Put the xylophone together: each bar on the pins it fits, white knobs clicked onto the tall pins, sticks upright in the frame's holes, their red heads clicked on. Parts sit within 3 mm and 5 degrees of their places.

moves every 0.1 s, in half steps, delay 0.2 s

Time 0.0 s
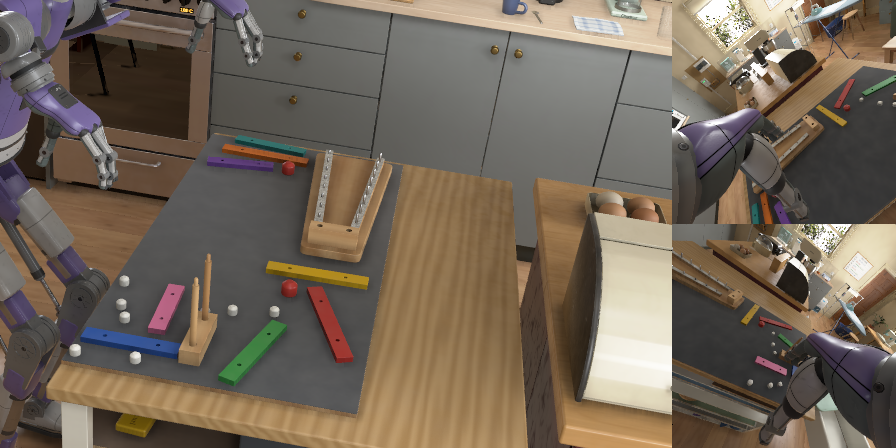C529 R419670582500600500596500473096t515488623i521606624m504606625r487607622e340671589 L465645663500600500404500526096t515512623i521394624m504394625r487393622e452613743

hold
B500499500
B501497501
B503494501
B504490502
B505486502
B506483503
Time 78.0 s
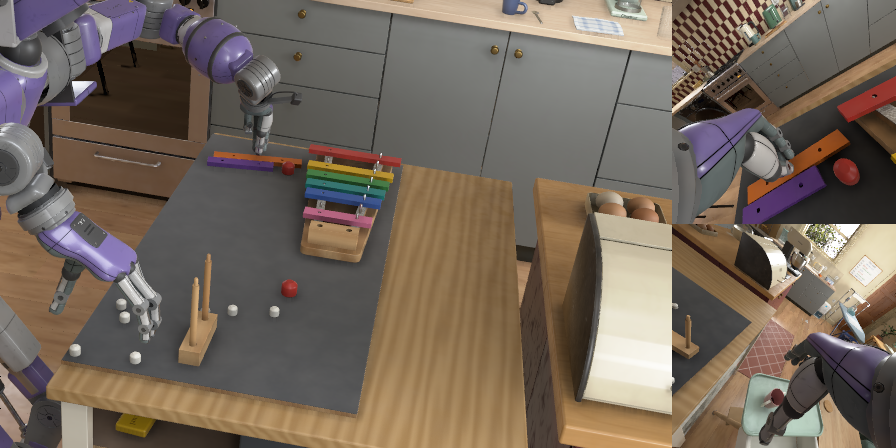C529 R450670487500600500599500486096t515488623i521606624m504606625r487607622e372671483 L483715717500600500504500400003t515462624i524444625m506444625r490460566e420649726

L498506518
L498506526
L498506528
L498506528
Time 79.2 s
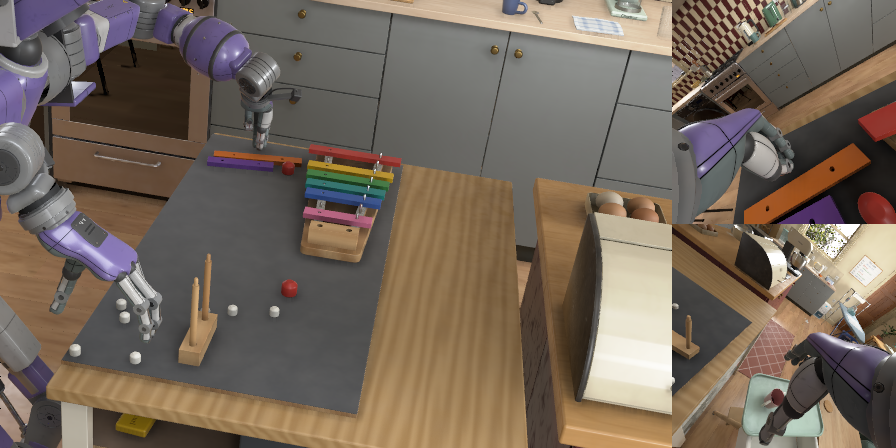C529 R450670487500600500599500486096t515488623i521606624m504606625r487607622e372671483 L483714727500600500504500400000t516458623i524444625m506444625r490460566e415649728

hold
hold
hold
L500496480
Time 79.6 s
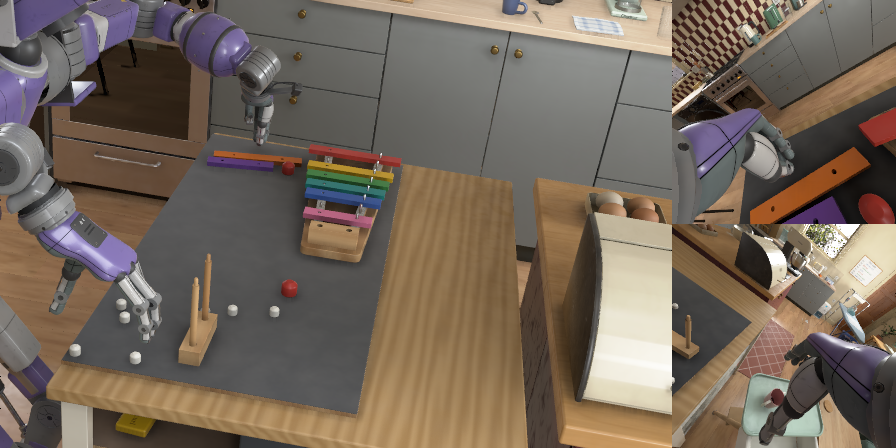C529 R450670487500600500599500486096t515488623i521606624m504606625r487607622e372671483 L483712727500600500504500400003t515462624i524444625m506444625r490460566e415649728

L502492462
L502496460500498500500
L500504468
L500506482
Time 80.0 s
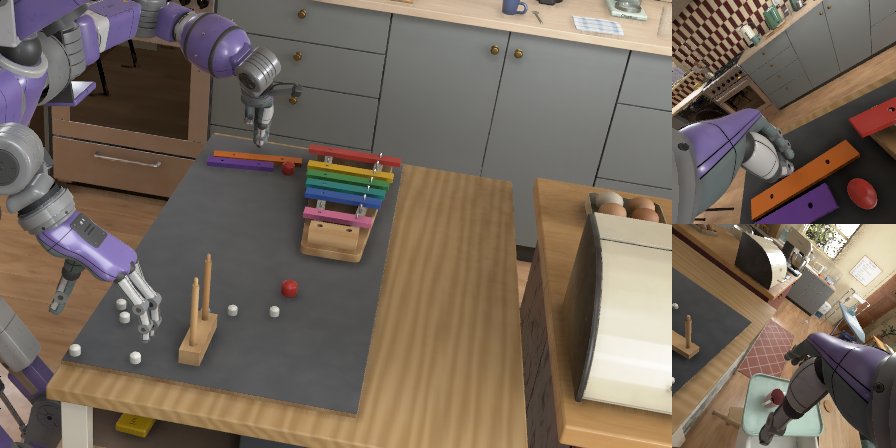C529 R450670487500600500599500486096t515488623i521606624m504606625r487607622e371671483 L483711720500600500504500400003t515462624i524444625m506444625r490460566e418649727

hold
hold
hold
L500510500
L500518500
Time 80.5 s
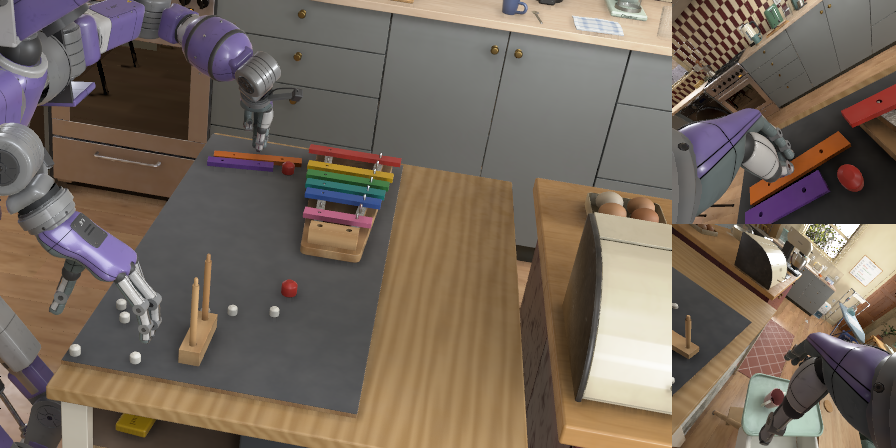C529 R450670487500600500599500486096t515488623i521606624m504606625r487607622e371671483 L483712718500600500505500400003t515462624i524444625m506444625r490460566e419649727

L500522500
L502520502
L500512510
L498506522
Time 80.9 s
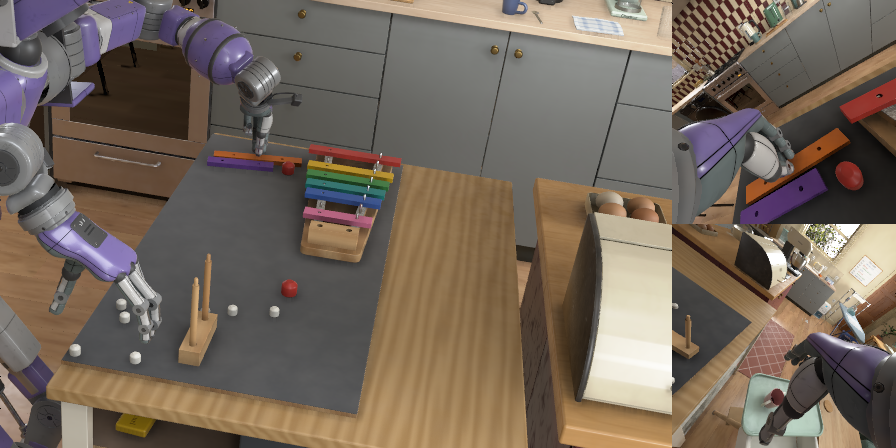C529 R450670487500600500599500486096t515488623i521606624m504606625r487607622e372671483 L483716718500600500505500400003t515462624i524444625m506444625r490460566e420649726

L498506530
L498504530
L498498522t501496499
L498488510t501494499
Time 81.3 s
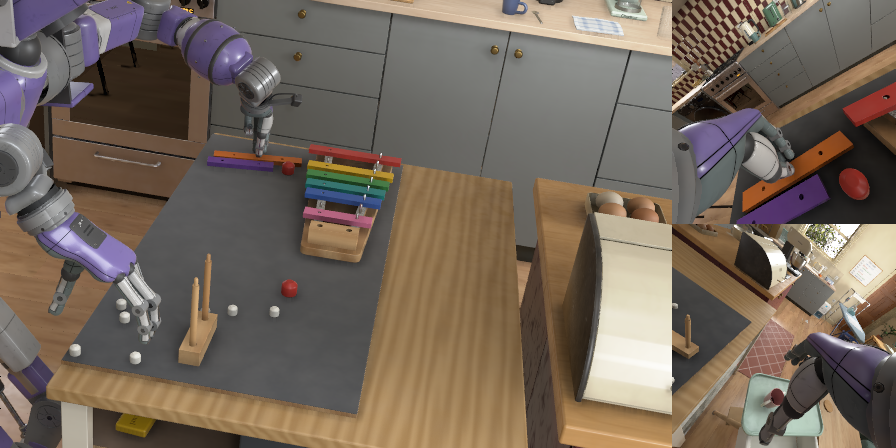C529 R450670487500600500599500486096t515488623i521606624m504606625r487607622e371671483 L483716722500600500504500400008t514467625i524444625m506444625r490460566e417650727

L500480502
L500480498t500499500
L500488498t500501500
hold
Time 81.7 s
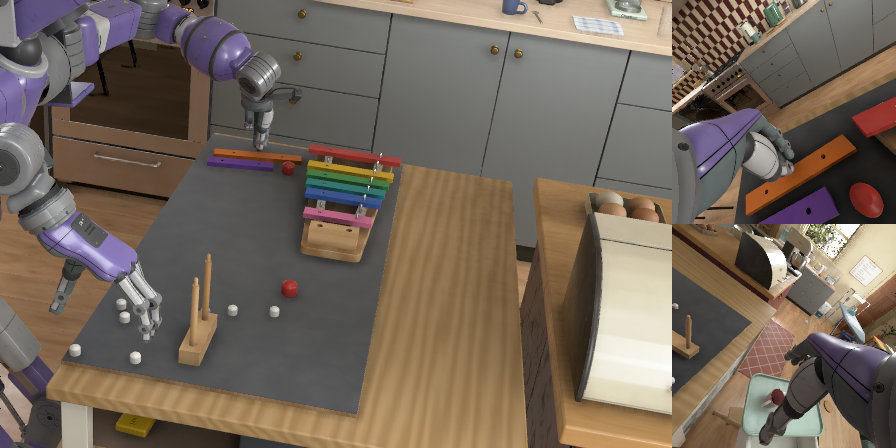C529 R450670487500600500599500486096t515488623i521606624m504606625r487607622e372671483 L483713724500600500505500400002t515461624i524444625m506444625r490460566e416649728

hold
L500500490t500503500i500497500m500497500
L500500478t500508500i500491500m500492500
L500500482t500513500i500487500m500487500
